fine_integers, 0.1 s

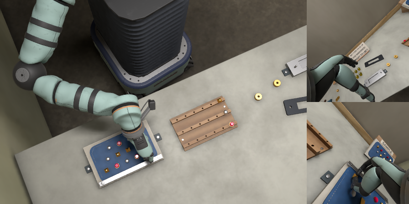R 559 -312 34, 5 -1 -100, 98 -17 5, 2, tips 14 29 92, 15 49 94, 6 38 53. L 494 265 295, 0 0 -100, -100 0 0, 81, tips 13 10 103, 18 -89 104, 3 -90 105. Base. Camera 702 -375 1265, -21 13 -97, 54 84 0
55883,-31238,3352,23763,19930,455,176,1442,2895,9211,1483,4906,9417,571,3756,5297,49356,26475,29503,22209,-22192,-7,8060,1267,1030,10332,1783,-8901,10427,346,-8951,10525,0,0,0

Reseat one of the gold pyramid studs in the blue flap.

55951,-31263,3194,23383,20431,592,0,1775,5259,7350,2121,2628,7443,573,3762,5295,49404,26488,29492,22212,-22194,1,8060,1267,1030,10332,1783,-8901,10427,346,-8951,10525,-5,18,2
